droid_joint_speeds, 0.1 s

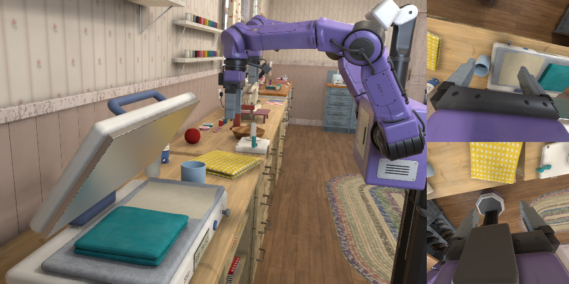R joints 155 10 18 62 124 118 152, 540 -229 390, 0 0 -100, 0 -100 0, 94. L joints 157 16 19 77 11 -103 46, 532 247 327, 0 0 -100, 0 100 0, 94. Torso joints 670. Camera 337 1329 505, 22 -95 -24, -97 -24 4

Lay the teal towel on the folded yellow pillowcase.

[0.00, 0.00, 0.00, 0.00, 0.00, 0.00, 0.00, 0.00, 0.00, 0.00, 0.00, 0.00, 0.00, 0.00, 0.00, 0.00, 0.000]
